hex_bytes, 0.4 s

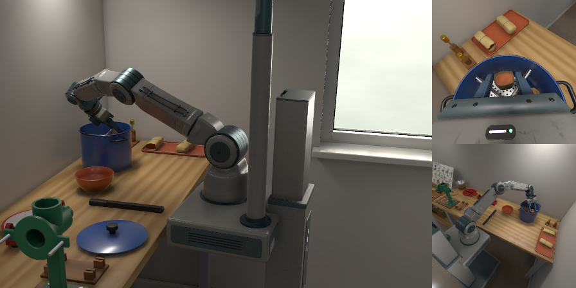R -392 595 2007, 55 73 40, 59 0 -80, 50. Base. Camera 1590, 0 31 95, 100 -1 0

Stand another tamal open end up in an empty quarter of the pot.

AD378971E8967286E981A800800800
